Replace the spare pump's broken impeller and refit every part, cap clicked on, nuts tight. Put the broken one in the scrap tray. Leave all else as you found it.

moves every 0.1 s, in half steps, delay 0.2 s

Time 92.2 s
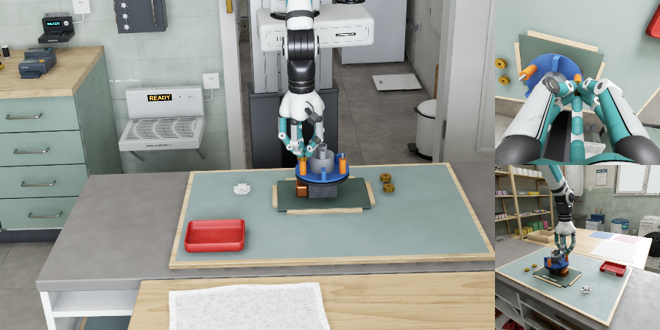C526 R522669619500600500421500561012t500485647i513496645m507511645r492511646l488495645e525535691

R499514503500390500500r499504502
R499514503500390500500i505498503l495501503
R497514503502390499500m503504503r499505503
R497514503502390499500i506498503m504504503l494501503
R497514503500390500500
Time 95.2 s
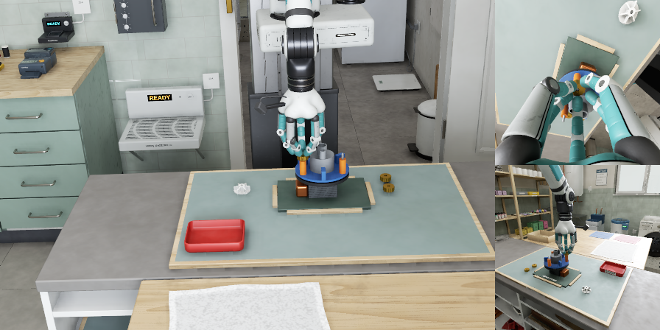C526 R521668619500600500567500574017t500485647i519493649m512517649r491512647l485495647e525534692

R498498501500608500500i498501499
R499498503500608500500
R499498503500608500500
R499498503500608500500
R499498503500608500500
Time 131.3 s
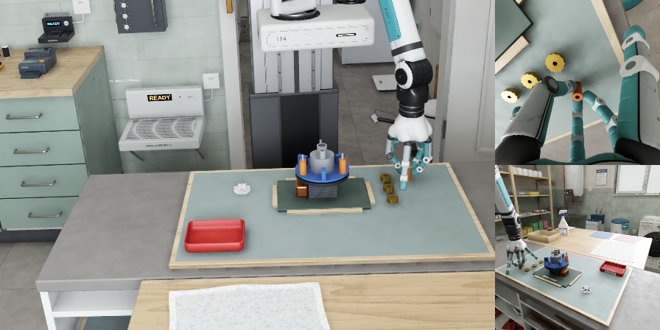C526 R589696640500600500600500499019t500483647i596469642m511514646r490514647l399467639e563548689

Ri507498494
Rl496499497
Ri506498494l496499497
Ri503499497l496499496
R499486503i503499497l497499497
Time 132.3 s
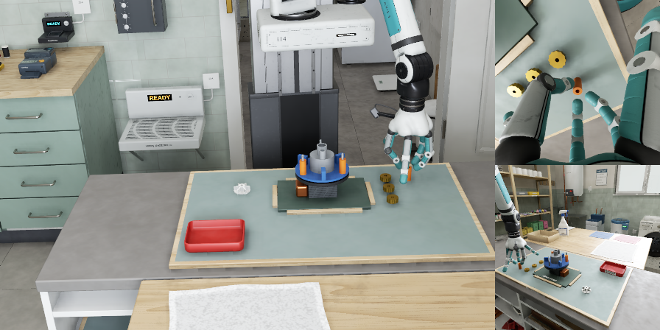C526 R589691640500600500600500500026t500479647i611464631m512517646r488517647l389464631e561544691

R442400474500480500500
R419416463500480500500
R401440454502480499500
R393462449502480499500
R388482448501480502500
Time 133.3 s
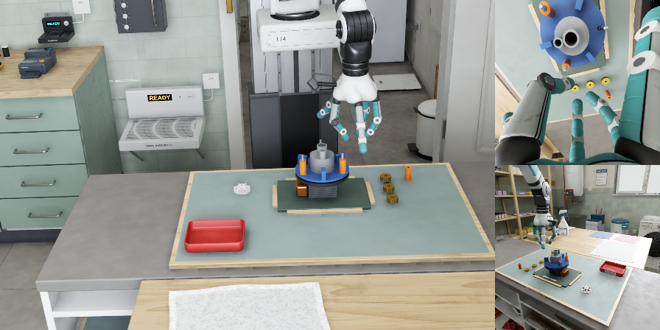C526 R550662620500600500594500533026t500479647i611464631m512517646r487517647l388464630e537531695

R496538499
R499538503
R499536503
R499534503
R499520503
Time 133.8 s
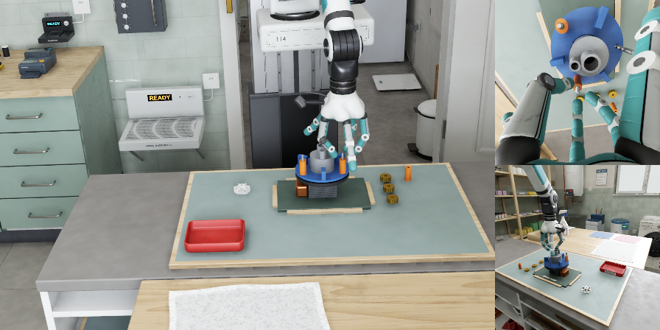C526 R545671618500600500593500536026t500479647i611464631m512517646r487517647l388464630e535536690

R499508503
hold
hold
Rt500501500r501499500l499499499
Rt500505500m497497500r503496500
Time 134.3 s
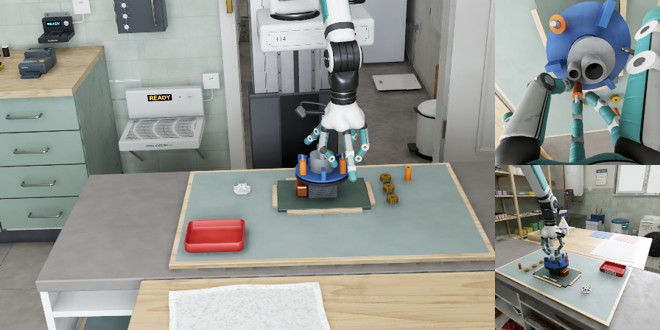C526 R545677618500600500593500536026t500479647i611464631m512517646r487517647l388464630e536539687

Rt500505500m497496500
Rt500505500r503495500
Rt500505500m497496500r503495500
Rt500505500m497496500r503495500
Rm497496500r504495500
Rt500503498i502500498m499498499r502497498
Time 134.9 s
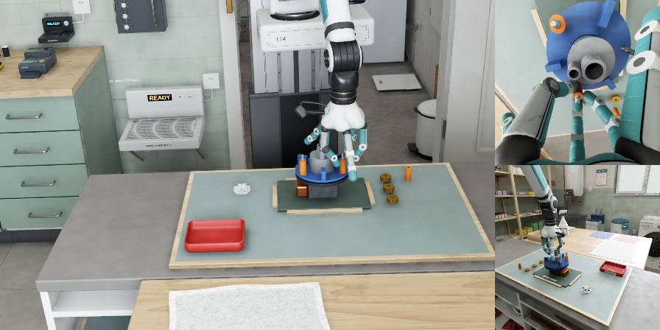C526 R545677618500600500593500536014t500485647i611464631m509513647r491512647l388463630e536539687

Rt500507496i500501500m497496497r504495496l502501501
Rt500510494i496501503m495494495r505493494l505502505
R496496501t500510494i494501505l506502505
R497480503i495501504l506502505
R499460503i496501503m496494496l506502505
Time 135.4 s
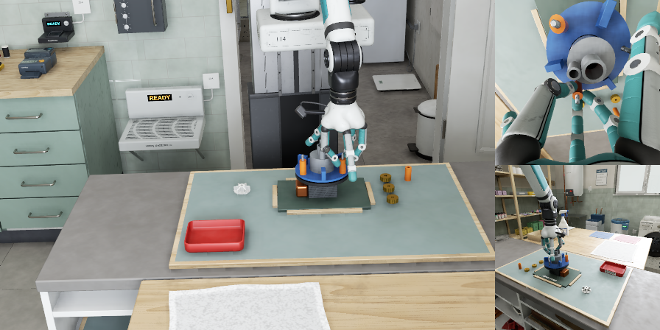C526 R545677618500600500593500536011t500486647i606466635m508511647r492511647l391464632e536539687

R499446503l506502505
R498440501i497501502l506502504
R503442503
R512450504502502499500
R539462509500504500500i498501501l505502503
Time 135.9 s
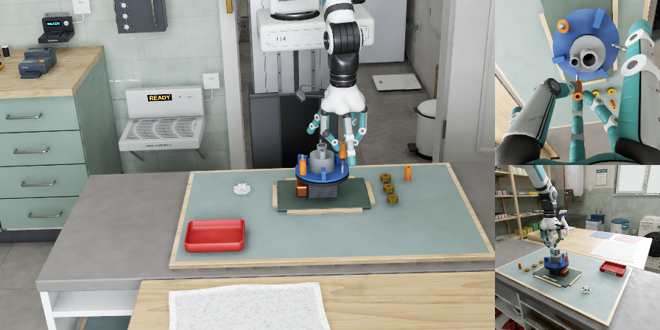C526 R545665618500600499593500536011t500487647i600467640m508511646r492511647l400468640e535534692

R569476514500508500500i497501502l506502503
R596492519500510500500
R614508523500512500500i497501502l504501502
R617530525500512500500i498501501l504501502
R607554522502514499500
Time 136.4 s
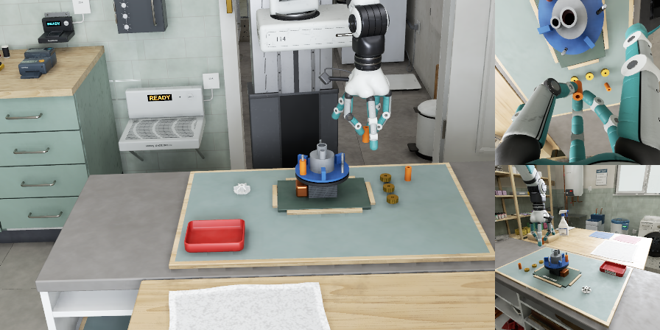C526 R562659621500600500595500530011t500487647i597468642m508511646r492511647l407470643e541530697

R587580518501514497500
R566600513499512498500t500508495i498501501
R540606511499512498500
R522598507499510498500
R508576504497508499500i498500501r504493496
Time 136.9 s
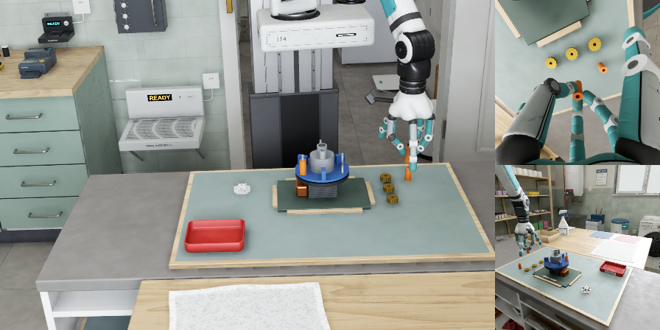C526 R587678625499600501598501519011t500487646i594470643m508511646r492511647l410471645e556541691

R501554504497506499500
R497534503
R496522501
R496510501
R498502501
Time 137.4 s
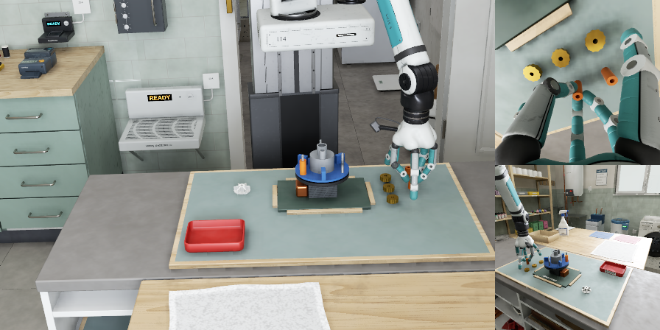C526 R589695626500600500599500513011t500486646i592470644m508511646r492511647l410471645e561553685

hold
hold
Rt500505498m497497498r502496498
Rt500501500m500499500r500499500
Rt500499500m500501500r500501500
Rm501501500r500501500
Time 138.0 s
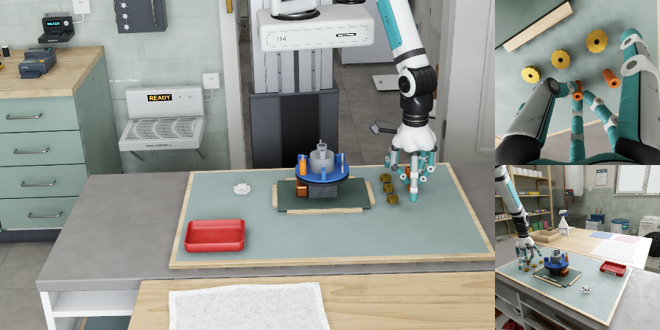C526 R589696626500600500599500513011t500486647i592470644m508511646r492511647l410471645e561554684

Rt500499499r499501499
Rm501501500
Rt500496500m502503500r497503500
Rt500494500i509497494m503505500r496505500l490497494
Rt500496500i512496492m502504500l485495491
Ri515495489l484495490
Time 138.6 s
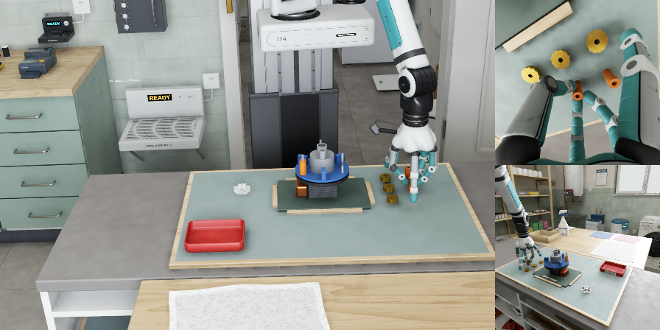C526 R589696626500600500599500513018t500482646i593470644m510514646r490513646l410471645e561554684

Ri512496491l486496490
Ri509497493l491497493
Rl494498495
hold
R499492503i501500499
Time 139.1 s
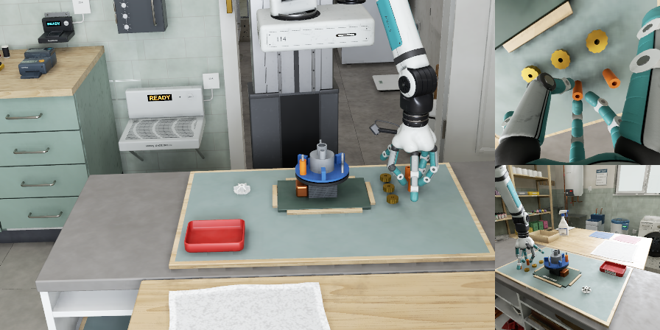C526 R589696626500600500599500513026t500479646i611464630m512517647r487517646l389464631e561554684

R499478503
R496458501500504500500
R494436502500514500500
R484418502500526500500
R463402498500540500500
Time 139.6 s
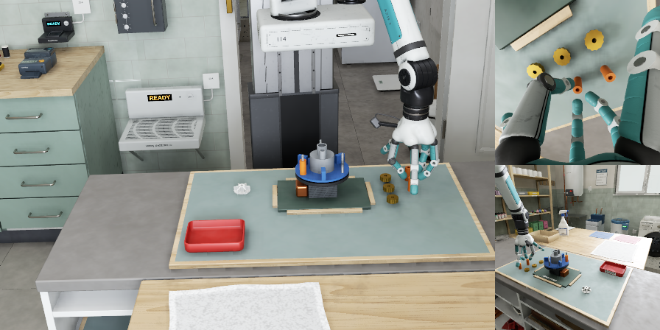C526 R588690626500600500599500511026t500479646i611464631m512517647r487517646l388464630e560551685

R437398495502550499500
R408412492502554499500
R390434490500554500500
R380454489500554500500
R373468489501554502500
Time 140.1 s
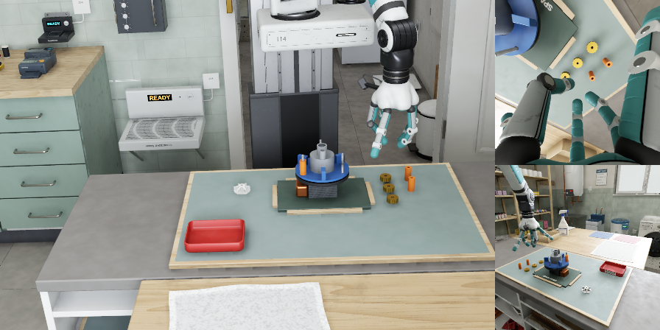C526 R573667624500600500595499470026t500479646i611464631m512517647r487517646l388464630e550535694

R371482488501554502500
R371490488500554500500
R373498489500552500500
R384504490501548502500
R406512493501540502500
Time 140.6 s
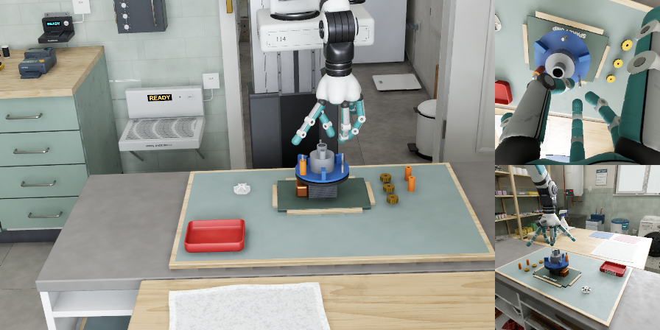C526 R540661621501600500569499428026t500479646i611464631m512517647r487517646l388464630e534530696

R435522495500528500500
R465530497500516500500
R487536500499508503500
R497540503
R499538503
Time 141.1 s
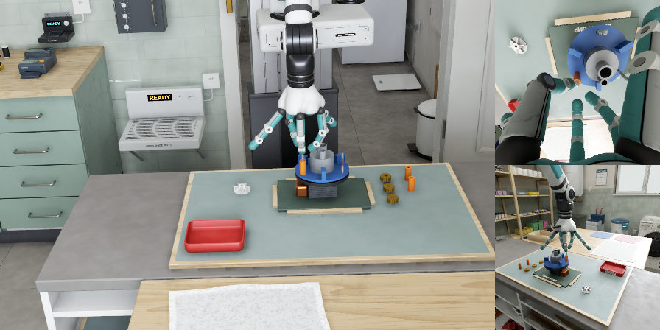C526 R521667619501600500547500412026t500479646i611464631m512517647r487517646l388464630e525533693

R499536503
R499528503
R499514503
hold
R499498503
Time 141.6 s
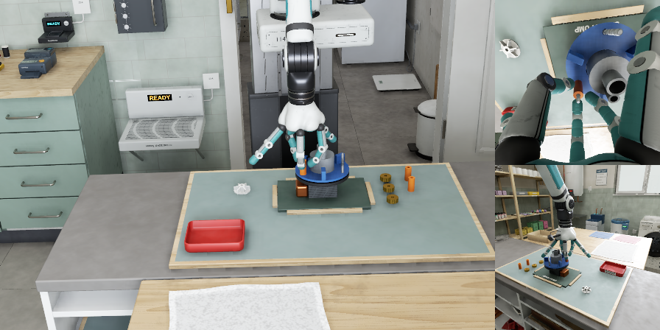C526 R521676619500600500546500411026t500479646i611464631m512517647r487517646l388464630e524538688

hold
Rt500502500m499498500r502498500
Rt500504500m497496500r503496500
Rt500504500
Rt500505500m497496500r503496500
Rt500504500m497496500r503496500
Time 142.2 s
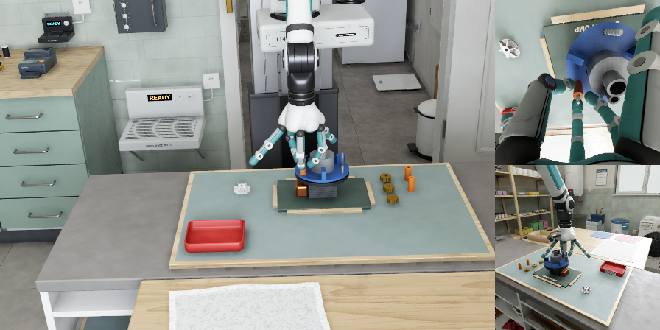C526 R521676619500600500546500411022t500481646i611464631m511516647r489515647l388464630e524538688

Rt500504500m497496500r503496500
Rt500501500m499499500r501499500
Rt500503498i501500499m498497498r502497498
Rt500507496i498500501m496494496r504495496l503501503
Rt500509495i495502504m495493495r505494495l507502506
